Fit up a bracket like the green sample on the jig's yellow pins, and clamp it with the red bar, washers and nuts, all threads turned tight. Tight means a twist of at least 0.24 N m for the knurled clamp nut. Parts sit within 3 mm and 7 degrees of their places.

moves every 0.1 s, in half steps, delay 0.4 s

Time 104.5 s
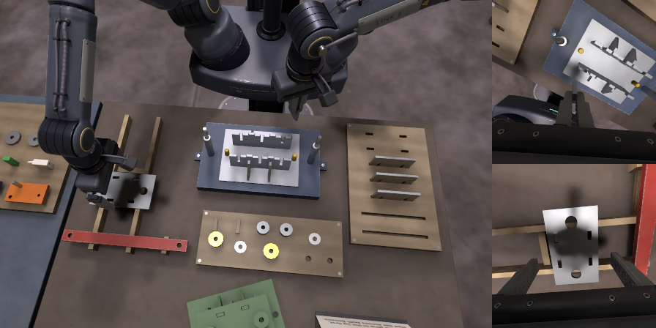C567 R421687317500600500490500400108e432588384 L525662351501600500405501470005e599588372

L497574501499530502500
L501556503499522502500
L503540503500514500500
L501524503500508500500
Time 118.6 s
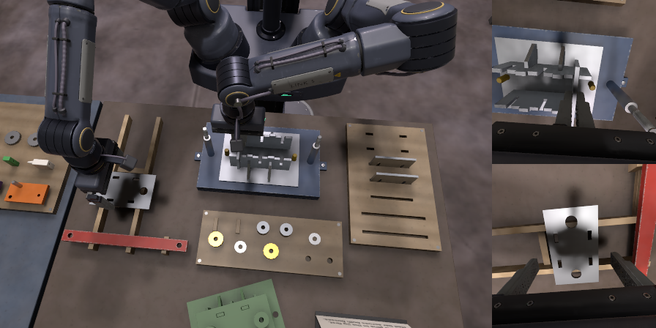C567 R421687317500600500490500400108e432588384 L495681340500600499401500510006e571604347

L501508503
hold
L504500501
hold
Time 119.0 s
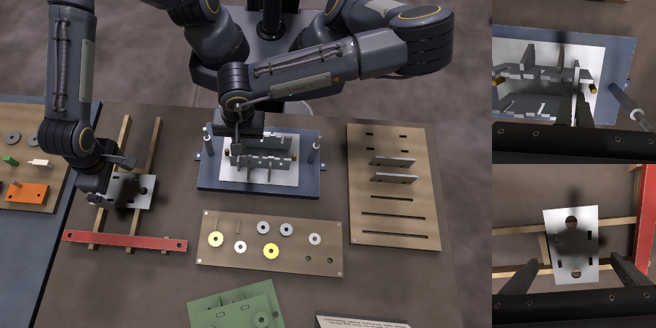C567 R421687317500600500490500400108e432588384 L495685340500600499401500510006e570605346

L504502501500500500512
hold
hold
hold
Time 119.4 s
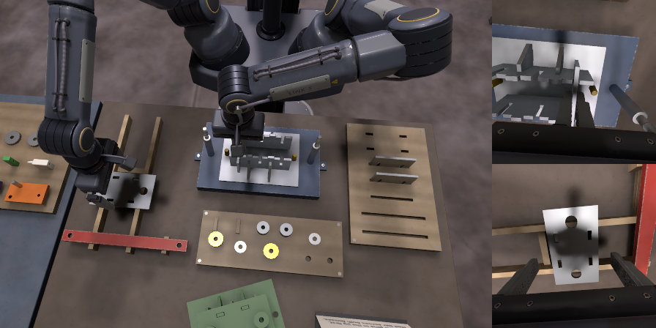C567 R421687317500600500490500400108e432588384 L495686340500600499401500510006e570606346

hold
L501498503
hold
hold
hold
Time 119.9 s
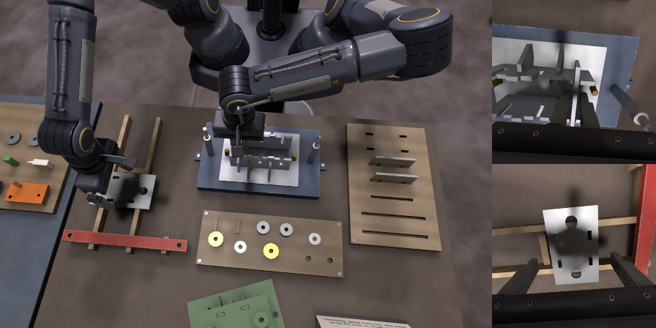C567 R421687317500600500490500400108e432588384 L495687340500600500401500510018e570606346

L502478501e504498501
L502456501500502500504e508490507
L506430500500512500500e514480515
L515416501500524500500e521476519
L531418495500530500500e536478520
L551430493500534500500e549482523
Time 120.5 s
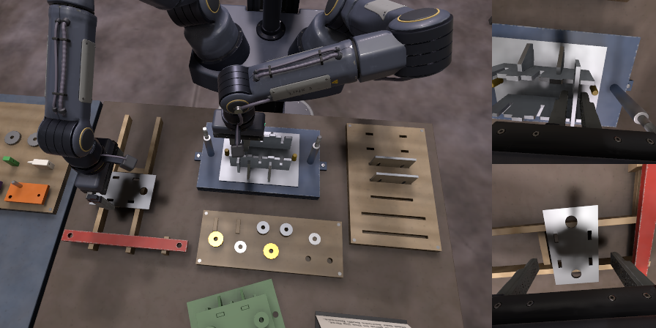C567 R421687317500600500490500400108e432588384 L495685340500600500401500510018e571606346

L571450490500534500500e566486524
L589468485500536500500e577492527
L596484483501536498500e581500529
L600496484501538498500e580506531
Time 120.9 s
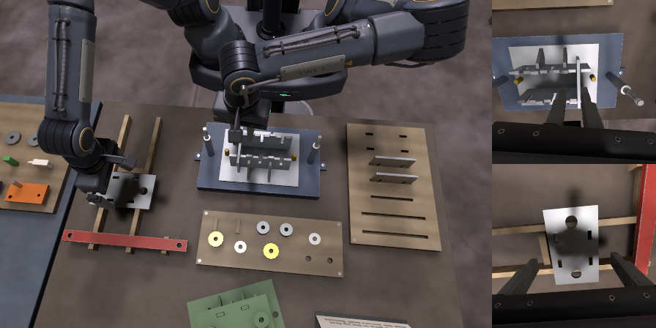C567 R421687317500600500490500400108e432588384 L498669339500600499403500525022e576601350

L595500485500536500500e577508534
L599500482500536500500e576508538
L599502482501538498500e570512538
L600502484501538498500e567514541
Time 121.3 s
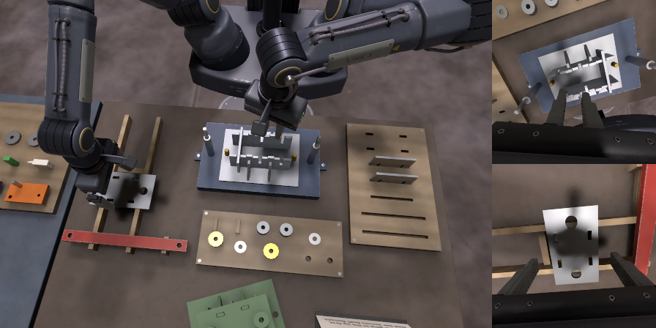C567 R421687317500600500490500400108e432588384 L516662336499600499413500550022e592599356

L595502485501536498500e560516541
L598500484499536497500e558518540
L596500483498536499500e555520539
L598502484500538500500e550524540
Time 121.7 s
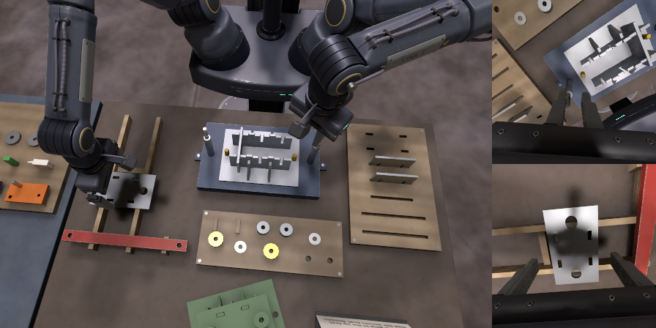C567 R421687317500600500490500400108e432588384 L537662331499600500430500572022e608600364

L598504484501538498500e546526538
L598506484501538498500e541528535
L592516484500536500500e539532528
L587532486500536500500e539540523
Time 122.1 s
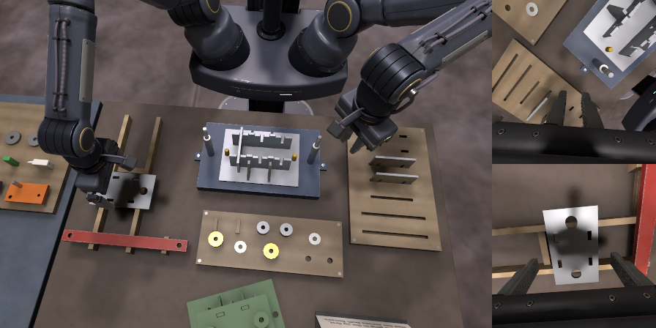C567 R421687317500600500490500400108e432588384 L557662328499600500451500587022e621604373

L569550489499534497500e532544512
L551564492499534497500e527546507
L528564497500530500500e521542501
L515558499500524500500e516536497
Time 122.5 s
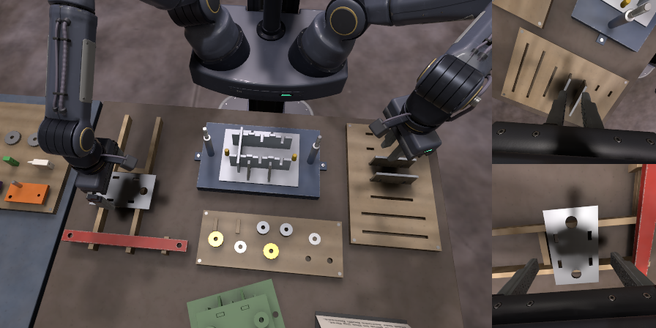C567 R421687317500600500490500400108e432588384 L578664323499600500477500597022e631610381

L506542502499516497500e508526494
L501526503498510499500
L499512502
hold
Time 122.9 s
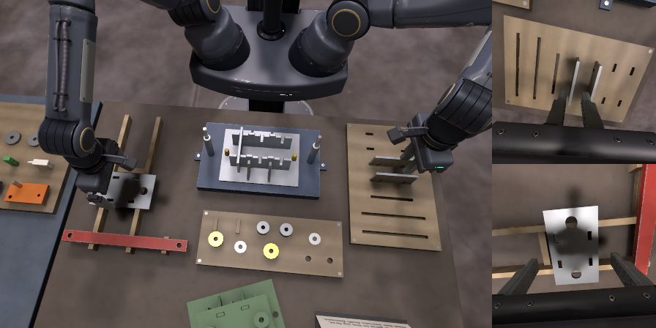C567 R421687317500600500490500400108e432588384 L589676321499600500502500600022e637620383

hold
hold
hold
hold
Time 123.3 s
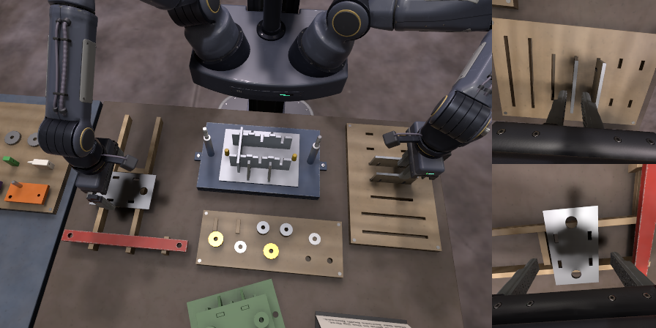C567 R421687317500600500490500400108e432588384 L590683321500600500510500599022e639624383

L497498501
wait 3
L499512502
L499526502
L499536502
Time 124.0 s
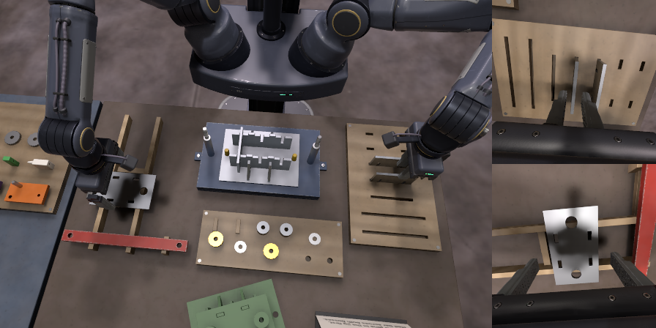C567 R421687317500600500490500400108e432588384 L590683321500600500510500600022e639624383

L501536503501502498500
L499532502
L499524502500500500500e504518495
Le503516497
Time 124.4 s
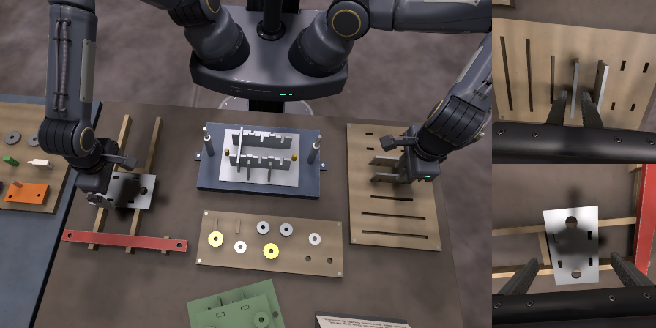C567 R421687317500600500490500400108e432588384 L590687321500600500510500600022e639625382

L499502502
L499498502
L499498502500500500478
hold
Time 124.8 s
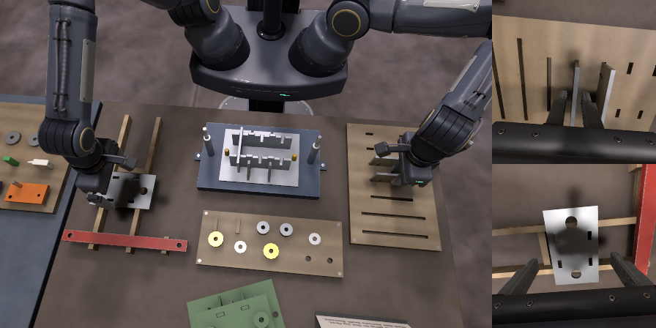C567 R421687317500600500490500400108e432588384 L590694321500600500510500599022e640628381

hold
hold
hold
hold
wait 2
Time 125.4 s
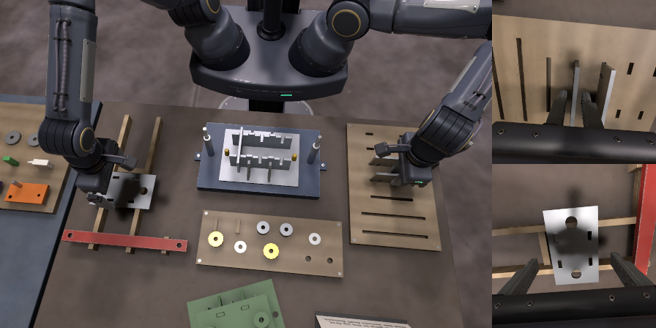C567 R421687317500600500490500400108e432588384 L590694321500600500510500599018e640629381

L499478502
L499454502500498500500
L495426503500488500500
L488408504500476500500e484452505
L472404508500468500500e477448499
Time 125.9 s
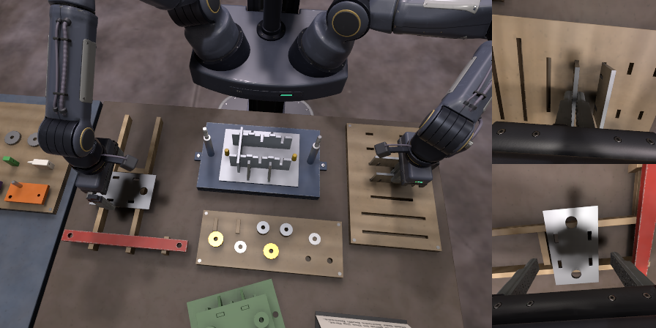C567 R421687317500600500490500400108e432588384 L590694321500600501510499599006e640628381

L455412510500464500500e471446493
L436428515500464500500e465450484
L423438517498462499500e461454479
L416450519500462500500
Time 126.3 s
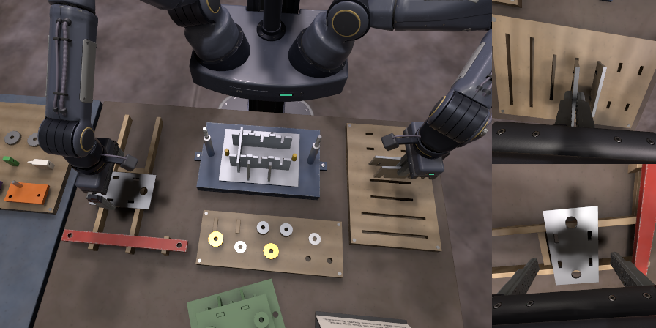C567 R421687317500600500490500400108e432588384 L589680321500600500502500600006e638621383

L409456521500462500500
L407462520500462500500
L407464520500462500500e448468466
L409464521499464502500e448474466
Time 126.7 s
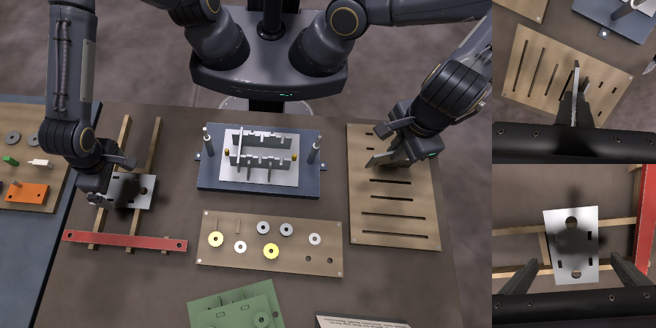C567 R421687317500600500490500400108e432588384 L576664324500600500474500597006e631610380

L409462521499462502500e443472469
L407462520500462500500e437472469
L407462520500462500500e433476467
L407462520499462502500e432480469
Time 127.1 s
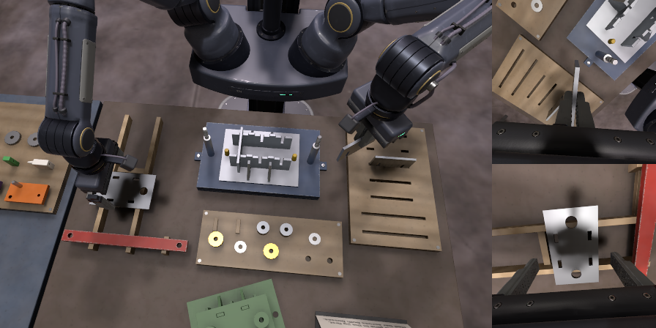C567 R421687317500600500490500400108e432588384 L557656328501600500448500586006e619601374

L407464520499462502500e430482471
L409474521500462500500e428488470
L413490520500464500500e432494471
L429516517499468502500e445502474
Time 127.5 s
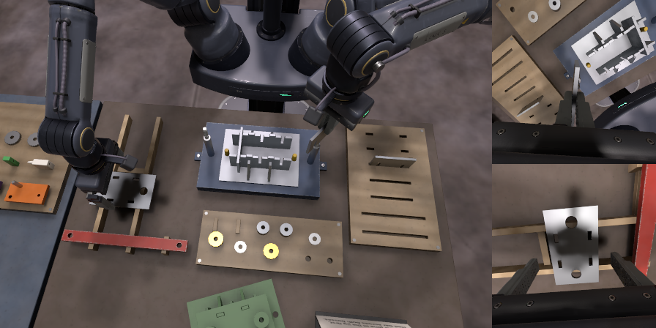C567 R421687317500600500490500400108e432588384 L537649332501600500427500568006e606595368

L443540513499470502500e457506476
L461564510500468500500e470512475
L477580507500468500500e480516477
L490574505499472502500e493516483
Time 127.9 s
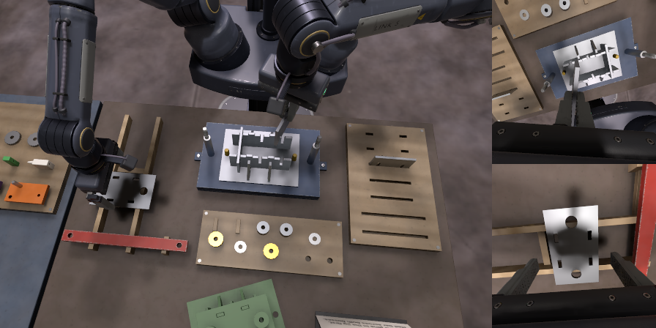C567 R421687317500600500490500400108e432588384 L518644336501600501411500545006e591593362

L497562503499476502500e496514486
L501540503500484500500
L503524503500492500500
L502510501
